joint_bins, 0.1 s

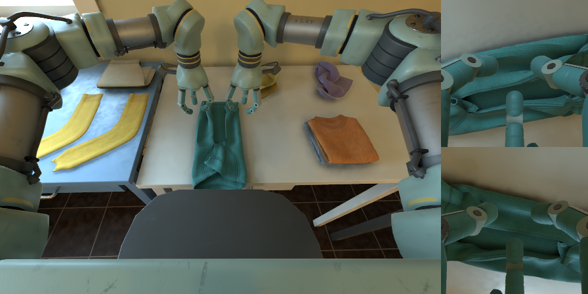R joints 100 19 -99 82 -112 103 44, 553 -76 884, 0 0 -100, -97 25 1, 36, tips 0 -26 147, 22 13 146, -22 13 147. L joints 98 20 -97 83 -115 105 44, 552 80 884, 0 0 -100, 96 27 0, 35, tips 0 26 147, 22 -13 147, -22 -13 147. Torso joints 261. Base. Head 0 54. Camera 100 0 1286, 58 0 -82, 0 -100 0

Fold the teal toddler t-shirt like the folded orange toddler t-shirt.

128 126 126 122 129 126 113 65 128 128 128 128 128 128 128 128 128 128 125 126 121 130 127 113 64 128 128 128 128 128 128 128 128 128 128 128 128 128 128 128
